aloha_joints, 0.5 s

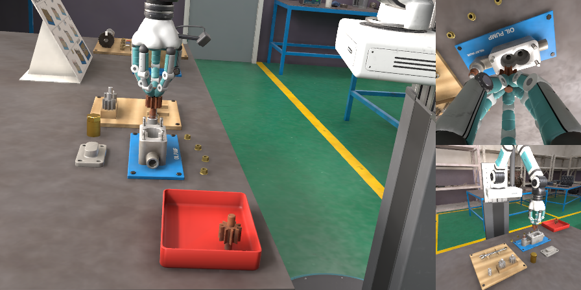R joints -16 34 106 0 39 -15, 561 140 157, 0 0 -100, 86 52 0, 6, tips 0 -10 147, 10 -3 147, 6 9 147, -7 10 147, -11 -3 147. Torso joints 715. Camera 346 1198 441, 6 -94 -35, -99 -10 9
[-0.273, 0.598, 1.855, -0.004, 0.685, -0.269, 0.04, 0.000, -0.010, 0.147, 0.010, -0.003, 0.147, 0.006, 0.009, 0.147, -0.007, 0.010, 0.147, -0.011, -0.003, 0.147, 0.715]

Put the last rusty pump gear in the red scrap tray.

[-0.304, 0.584, 1.860, -0.004, 0.696, -0.237, 0.03, 0.000, 0.007, 0.136, -0.014, 0.004, 0.131, -0.007, -0.011, 0.130, 0.007, -0.009, 0.131, 0.011, 0.003, 0.131, 0.715]
